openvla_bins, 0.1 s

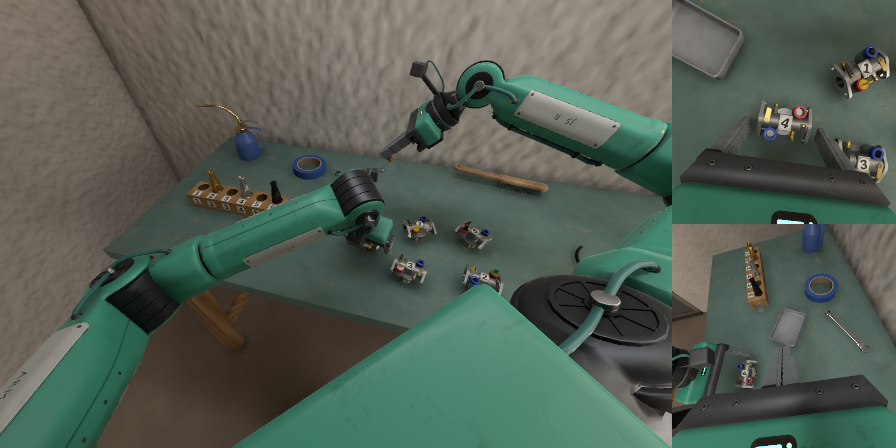R 118 -166 578, -65 38 66, 29 -68 67, 0. L 72 39 598, 18 39 90, 88 35 -33, 94. Camera 502, 0 -69 -73

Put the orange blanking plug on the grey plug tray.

119 129 133 126 138 130 0 125 122 116 128 128 128 219
